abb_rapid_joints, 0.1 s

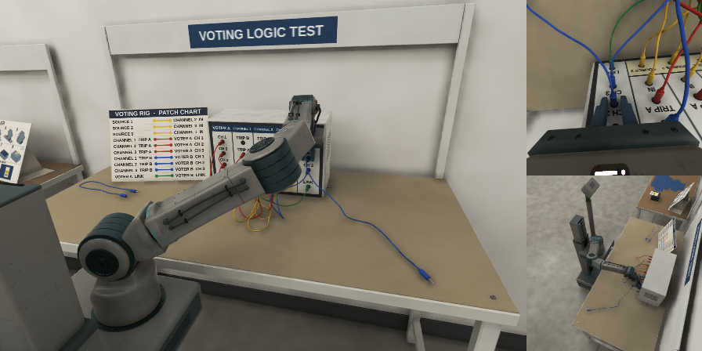R joints -105 -65 -89 79 -68 65 5, 650 -319 160, 51 2 -86, -2 100 1, 22. Torso joints 454. Base. Camera -414 -492 544, 88 28 -39, 29 -96 -4
MoveAbsJ [-105.5,-65.1,-89.3,78.8,-67.8,65.0,5.2], vmax, fine, tool0;
g_MoveTo 22.0;
Set_torso [454.0];
Set_base [0.0,0.0,0.0];

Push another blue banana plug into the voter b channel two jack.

MoveAbsJ [-105.3,-65.2,-89.1,79.0,-67.7,64.8,5.2], vmax, fine, tool0;
g_MoveTo 27.4;
